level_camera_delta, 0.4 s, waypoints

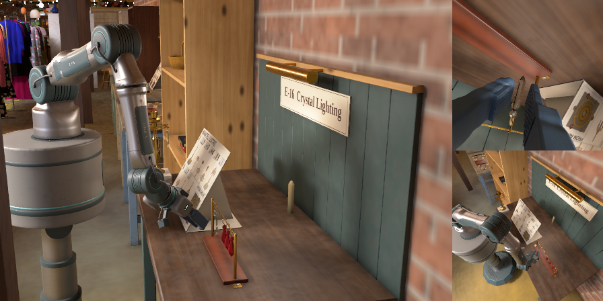R -85 589 1479, 53 68 51, -69 0 72, 20. Base. Camera 681, 0 24 97, 100 0 0

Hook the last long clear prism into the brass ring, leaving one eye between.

R546525543500500500500 B500500500
